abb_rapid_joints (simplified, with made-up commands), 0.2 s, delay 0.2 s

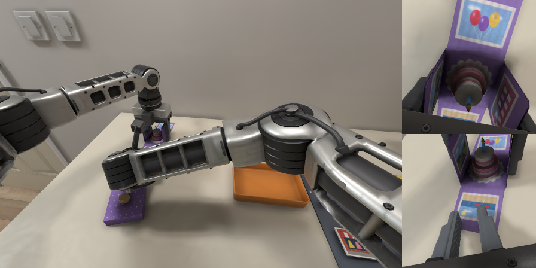R joints 87 -19 -109 77 -146 72 100, 476 215 16, 78 23 -58, 28 -96 0, 22. L joints 85 28 -85 62 85 -90 -152, 571 203 12, 0 0 -100, -10 -100 0, 71. Torso joints 313. Base. Head 5 38. Camera 126 7 379, 79 7 -61, 9 -100 0
T_ROB_R: MoveAbsJ [87.4,-19.3,-108.9,76.8,-145.7,71.7,99.8], v10, fine, tool0;
T_ROB_R: g_MoveTo 21.9;
T_ROB_L: MoveAbsJ [84.7,28.2,-85.1,61.8,84.8,-90.0,-152.3], v10, fine, tool0;
T_ROB_L: g_MoveTo 70.8;
Set_torso [312.7];
Set_base [0.0,0.0,0.0];
Set_head [5.1,37.9];

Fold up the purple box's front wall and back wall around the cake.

T_ROB_R: MoveAbsJ [91.8,-9.1,-107.4,90.1,-146.9,67.4,97.3], v300, fine, tool0;
T_ROB_L: MoveAbsJ [84.6,28.2,-85.1,61.8,84.8,-89.9,-152.2], v10, fine, tool0;
T_ROB_L: g_MoveTo 68.5;
Set_base [-0.1,0.0,0.0];
